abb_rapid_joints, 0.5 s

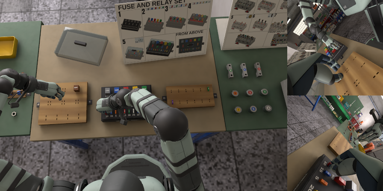R joints 143 -11 25 106 -25 -14 -48, 408 92 920, 0 0 -100, 10 100 0, 0, tips 15 38 103, 17 49 107, 3 43 104, -8 36 47. L joints 146 48 25 89 34 -67 -124, 460 291 993, -2 -5 -100, 4 100 -5, 14, tips 12 -26 104, 20 -53 105, 6 -53 105, -8 -34 55. Torso joints 661. Base. Camera 159 -68 1897, 31 -1 -95, -4 -100 -1
T_ROB_R: MoveAbsJ [143.1,-11.1,25.4,106.2,-24.9,-14.0,-47.9], vmax, fine, tool0;
T_ROB_R: g_MoveTo 0.0;
T_ROB_R: Set_thumb [15.2,37.7,103.0];
T_ROB_R: Set_index [16.9,48.6,107.1];
T_ROB_R: Set_middle [3.0,42.7,104.0];
T_ROB_R: Set_ring [-8.2,35.9,47.2];
T_ROB_L: MoveAbsJ [146.2,47.8,24.5,89.4,34.0,-67.0,-124.2], vmax, fine, tool0;
T_ROB_L: g_MoveTo 13.9;
T_ROB_L: Set_thumb [12.4,-26.1,104.1];
T_ROB_L: Set_index [19.6,-52.5,104.8];
T_ROB_L: Set_middle [5.7,-52.6,104.8];
T_ROB_L: Set_ring [-8.2,-33.9,55.5];
Set_torso [661.2];
Set_base [0.0,0.0,0.0];

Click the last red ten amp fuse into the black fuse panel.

T_ROB_R: MoveAbsJ [142.0,-10.9,25.8,106.4,-24.1,-14.2,-48.8], vmax, fine, tool0;
T_ROB_R: Set_thumb [14.6,54.7,94.5];
T_ROB_R: Set_index [16.1,29.8,99.2];
T_ROB_R: Set_middle [5.0,37.8,101.8];
T_ROB_R: Set_ring [-8.2,36.0,47.2];
T_ROB_L: MoveAbsJ [146.2,47.8,24.5,89.4,34.1,-67.1,-124.1], vmax, fine, tool0;
T_ROB_L: g_MoveTo 13.6;
T_ROB_L: Set_thumb [12.5,-25.9,104.1];
T_ROB_L: Set_middle [5.7,-52.5,104.8];
T_ROB_L: Set_ring [-8.2,-33.9,54.9];
Set_base [0.0,-0.1,0.0];
